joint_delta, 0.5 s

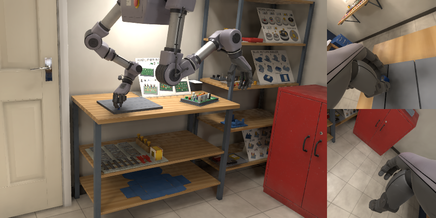R joints -15 3 140 0 -100 0, 313 -288 283, -21 -5 -98, 98 0 -21, 60, tips 15 9 125, 24 84 126, 5 84 125, -14 85 122, -36 84 110. L joints -42 25 104 43 -93 -147, 11 365 41, -1 0 -100, 85 52 -1, 20, tips 15 -29 124, 22 -65 126, 5 -64 125, -11 -40 66, -27 -38 60. Torso joints 659. Base. Camera -717 -1381 564, 49 83 -27, 87 -50 6

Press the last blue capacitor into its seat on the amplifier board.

R501497500499500498501t500500500i500500500m500499500r500501500l500500500 L507492487492502492497t500498500i500503500m500502500r500500500l500500499
